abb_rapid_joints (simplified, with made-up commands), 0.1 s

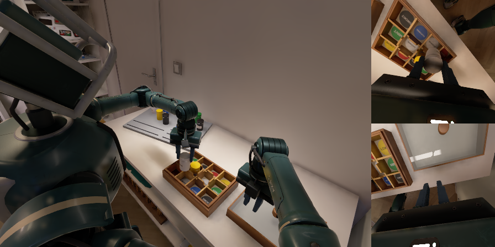R joints 102 48 -101 101 -83 87 -143, 469 -223 1012, 0 0 -100, 26 -97 0, 20. L joints 82 26 -79 109 86 -100 -53, 398 60 1000, 0 1 -100, -72 70 1, 43. Torso joints 419. Base. Camera 127 -414 1500, 42 74 -53, 88 -48 2
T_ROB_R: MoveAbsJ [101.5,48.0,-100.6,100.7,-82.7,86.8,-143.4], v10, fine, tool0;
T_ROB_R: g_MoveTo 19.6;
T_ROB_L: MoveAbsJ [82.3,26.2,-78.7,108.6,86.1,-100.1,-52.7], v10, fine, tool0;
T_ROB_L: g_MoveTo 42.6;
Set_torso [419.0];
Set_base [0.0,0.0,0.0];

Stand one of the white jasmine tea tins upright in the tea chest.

T_ROB_L: MoveAbsJ [81.5,24.9,-79.5,108.4,84.9,-99.4,-51.8], v100, fine, tool0;
T_ROB_L: g_MoveTo 32.7;
Set_base [-0.2,0.1,0.0];
